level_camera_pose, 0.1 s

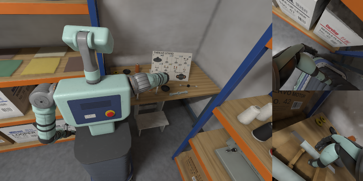R -61 864 902, 0 100 0, -23 0 97, 38, tips 13 14 104, 18 64 105, 3 64 105. L -469 1152 567, 87 43 25, 50 -81 -32, 81, tips 13 10 103, 18 -89 104, 3 -89 105. Base. Camera 1657, 4 70 71, 100 -6 0
R485716475500600500477500597038t500500500i500500500m500500500 L383788392587543525550419468081t500500500i500500500m500500500 B500500500

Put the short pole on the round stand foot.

R485716475499600500477499597038
